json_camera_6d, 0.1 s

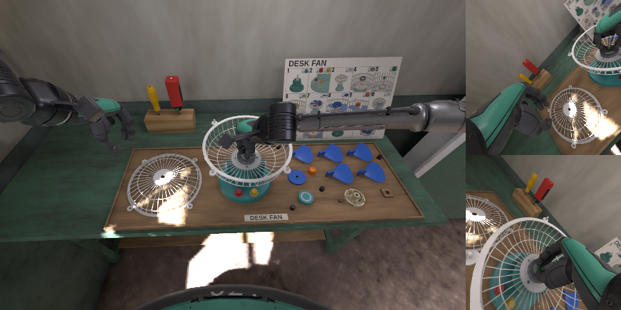R 36 -9 579, -1 62 79, -36 -74 57, 9, tips 15 34 124, 24 55 125, 6 60 126, -10 41 60, -21 40 54. L -254 -31 464, 0 64 77, -22 75 -63, 23, tips 15 -28 124, 24 -66 125, 7 -65 126, -10 -40 66, -21 -39 60. Base. Head 0 49. Camera 1426, 0 -64 -77
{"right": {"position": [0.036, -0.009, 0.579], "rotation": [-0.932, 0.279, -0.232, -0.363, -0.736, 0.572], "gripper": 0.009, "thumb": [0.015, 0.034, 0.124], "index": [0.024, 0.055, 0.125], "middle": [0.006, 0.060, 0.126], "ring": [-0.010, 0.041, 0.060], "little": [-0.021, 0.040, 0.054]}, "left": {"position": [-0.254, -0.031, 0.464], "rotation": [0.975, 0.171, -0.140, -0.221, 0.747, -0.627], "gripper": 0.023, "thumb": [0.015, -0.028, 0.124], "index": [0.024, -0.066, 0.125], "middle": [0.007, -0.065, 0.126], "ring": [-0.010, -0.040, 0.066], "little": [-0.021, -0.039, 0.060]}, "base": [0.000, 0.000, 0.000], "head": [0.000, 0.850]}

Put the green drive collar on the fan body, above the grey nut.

{"right": {"position": [0.035, -0.009, 0.580], "rotation": [-0.932, 0.278, -0.232, -0.362, -0.735, 0.573], "gripper": 0.000, "thumb": [0.015, 0.037, 0.124], "index": [0.023, 0.054, 0.124], "middle": [0.006, 0.057, 0.125], "ring": [-0.010, 0.042, 0.060], "little": [-0.021, 0.040, 0.054]}, "left": {"position": [-0.254, -0.031, 0.465], "rotation": [0.975, 0.171, -0.141, -0.221, 0.747, -0.627], "gripper": 0.022, "thumb": [0.015, -0.028, 0.124], "index": [0.024, -0.066, 0.125], "middle": [0.007, -0.065, 0.125], "ring": [-0.010, -0.041, 0.066], "little": [-0.021, -0.039, 0.059]}, "base": [0.000, 0.000, 0.000], "head": [0.001, 0.849]}
